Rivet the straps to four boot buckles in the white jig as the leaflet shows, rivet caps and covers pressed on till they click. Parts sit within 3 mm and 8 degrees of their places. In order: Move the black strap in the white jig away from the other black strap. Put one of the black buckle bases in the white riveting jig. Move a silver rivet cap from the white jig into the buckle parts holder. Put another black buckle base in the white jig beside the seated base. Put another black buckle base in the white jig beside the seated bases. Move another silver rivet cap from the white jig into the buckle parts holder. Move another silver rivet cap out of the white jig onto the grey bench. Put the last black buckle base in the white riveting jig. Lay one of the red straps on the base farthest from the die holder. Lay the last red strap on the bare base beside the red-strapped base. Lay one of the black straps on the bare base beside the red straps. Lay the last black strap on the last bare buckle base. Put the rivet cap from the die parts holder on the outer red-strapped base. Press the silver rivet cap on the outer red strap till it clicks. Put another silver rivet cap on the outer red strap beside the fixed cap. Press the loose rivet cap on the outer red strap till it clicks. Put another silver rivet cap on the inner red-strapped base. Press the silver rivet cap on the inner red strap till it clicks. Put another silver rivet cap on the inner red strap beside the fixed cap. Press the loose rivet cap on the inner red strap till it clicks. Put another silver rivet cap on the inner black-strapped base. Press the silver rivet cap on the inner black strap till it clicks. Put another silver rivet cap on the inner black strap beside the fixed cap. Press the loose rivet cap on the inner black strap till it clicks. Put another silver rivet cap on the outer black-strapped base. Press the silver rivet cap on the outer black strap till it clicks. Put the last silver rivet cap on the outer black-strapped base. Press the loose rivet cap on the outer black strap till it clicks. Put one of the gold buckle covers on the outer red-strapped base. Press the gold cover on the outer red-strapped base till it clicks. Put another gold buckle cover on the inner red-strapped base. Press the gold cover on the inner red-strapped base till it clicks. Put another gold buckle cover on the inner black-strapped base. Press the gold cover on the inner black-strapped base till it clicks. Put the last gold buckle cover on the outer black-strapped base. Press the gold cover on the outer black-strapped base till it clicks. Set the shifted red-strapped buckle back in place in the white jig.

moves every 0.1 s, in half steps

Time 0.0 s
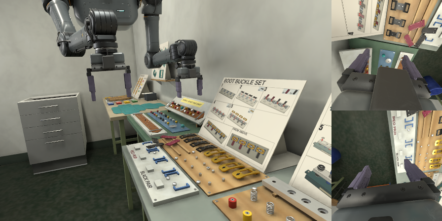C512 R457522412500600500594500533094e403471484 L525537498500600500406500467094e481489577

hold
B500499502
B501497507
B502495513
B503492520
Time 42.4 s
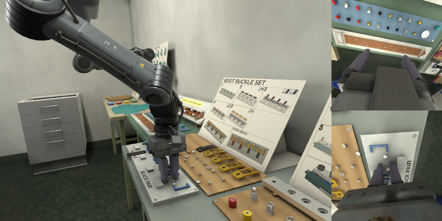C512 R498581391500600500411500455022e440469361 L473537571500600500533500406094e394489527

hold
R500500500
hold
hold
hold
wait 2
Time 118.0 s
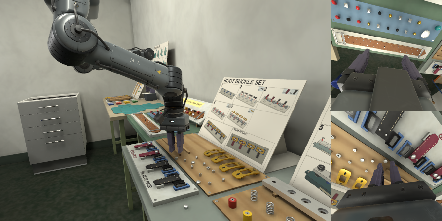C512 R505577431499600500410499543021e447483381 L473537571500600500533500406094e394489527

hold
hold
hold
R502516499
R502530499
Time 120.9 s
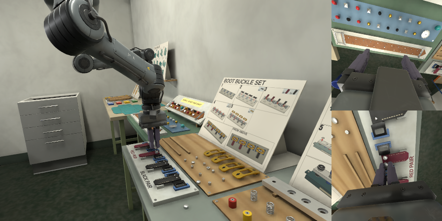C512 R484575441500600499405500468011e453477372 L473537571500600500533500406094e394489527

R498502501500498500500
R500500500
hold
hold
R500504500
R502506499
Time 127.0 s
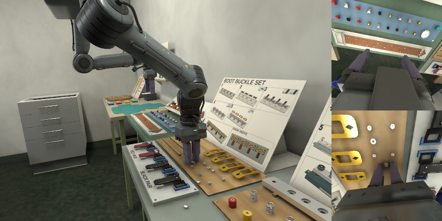C512 R517582420500600500411500455019e470474373 L473537571500600500533500406094e394489527

hold
hold
hold
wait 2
R500490500
R497478499
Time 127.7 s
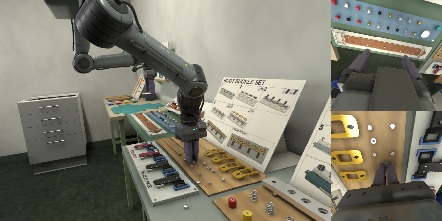C512 R517580420500600500411500455011e469474372 L473537571500600500533500406094e394489527

R481472494500504500500
R459470487500508500500e465490468
R436470481500510500500
R423470477500512500500
R430476476500512500500
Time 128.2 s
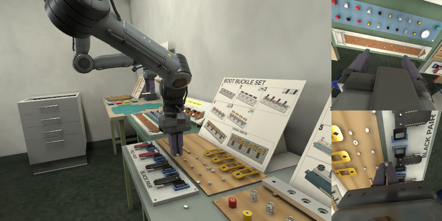C512 R504573416500600500407500462011e460470362 L473537571500600500533500406094e395490527

R440484481500510500500
R459494487500506500500
R476502494501504502500
R490502497
R497502499500500500500
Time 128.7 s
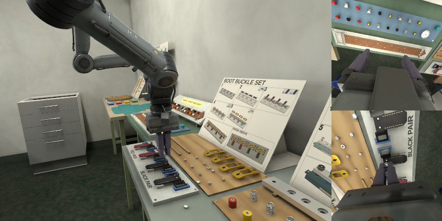C512 R494571413500600501405500468011e454465357 L473537571500600500533500406094e394489527

hold
hold
R500516500
R500528500
R500524500
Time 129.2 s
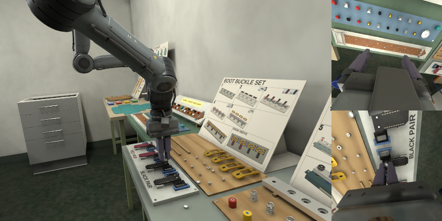C512 R494575413500600500405500467011e454467358 L473537571500600500533500406094e394489527

R500514500
R500510500
R500510500
R500506500
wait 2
R500502500500500500510
R500502500500500500506
hold
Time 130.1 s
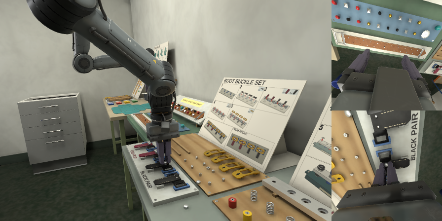C512 R494577413500600500405500467011e454467359 L473537571500600500533500406094e394489527

hold
hold
hold
R500496500
R500490500
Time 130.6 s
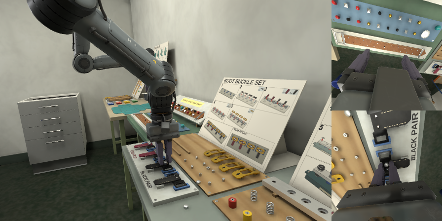C512 R494577413500600500405500467017e454467359 L473537571500600500533500406094e394490527

R503486501
R513490506
R518498508
R513504506
R503508501
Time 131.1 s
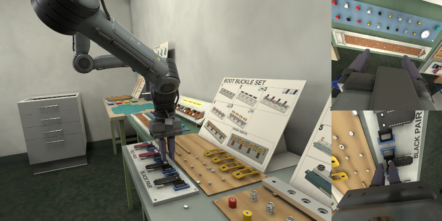C512 R497576414500600500405500468017e456468360 L473537571500600500533500406094e394489527

R499510498
R499510498
R499514498
R499518498
R499520498
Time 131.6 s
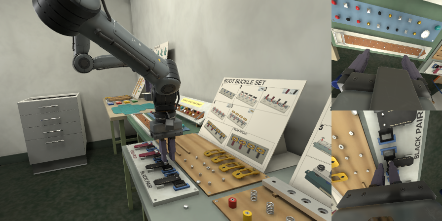C512 R497576414500600500406500467017e456468360 L473537571500600500533500406094e394489527

R497522499
R499520498499500498500
hold
hold
R499506498
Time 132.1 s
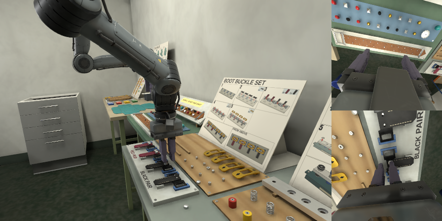C512 R497576414499600499406499467017e456469361 L473537571500600500533500406094e394489527

R503494497501502497504
R525486493502512499500
R555482488502526499500
R588488485501540497500
R606498481500550500500
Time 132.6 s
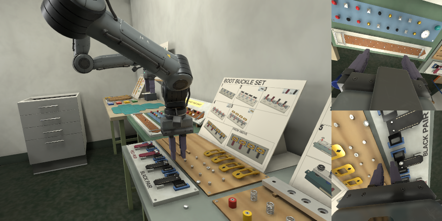C512 R508574412500600500401500486021e459470363 L473537571500600500533500406094e394490527

R601506480500548500500
R586512486500540500500
R556516490500526500500
R532514495500516500500
R513510495
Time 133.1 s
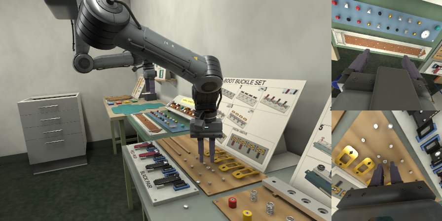C512 R528577408499600500402499518021e469475373 L473537571500600500533500406094e394489527

hold
R500500500
hold
R500502500
R500516500
R500530500
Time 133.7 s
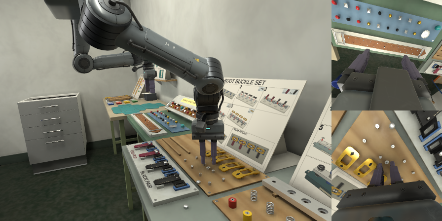C512 R529578408500600500402500519021e469475374 L473537571500600500533500406094e394489527

R498526501
R500514500
hold
hold
R500500500499500498479
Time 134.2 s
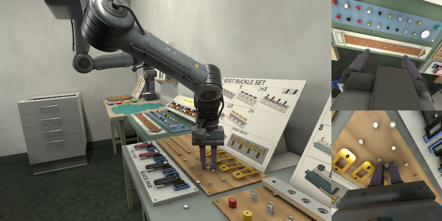C512 R529582408500600500402500519021e470476375 L473537571500600500533500406094e394489527

hold
hold
R500500500
hold
hold
hold
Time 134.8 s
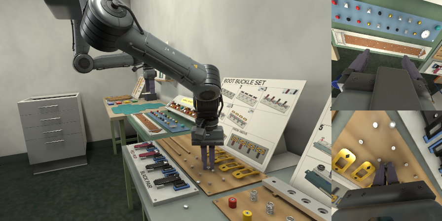C512 R529582408500600500402500519011e469476375 L473537571500600500533500406094e394489527

hold
R500488500
R497476499503502501500
R488476496514510497500
R472480493527520492500e439492460
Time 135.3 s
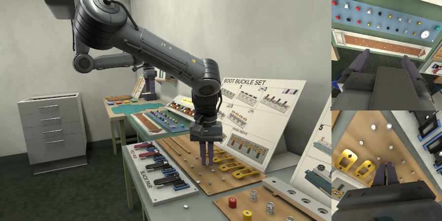C512 R527578408502600507403500524011e467475372 L473537572500600500533500406094e394489527

R454482489542530487500e403484448
R444482486555538480500e378476446
R441482485558540473500e363474462
R441484485557542469500
R441488485553542464500
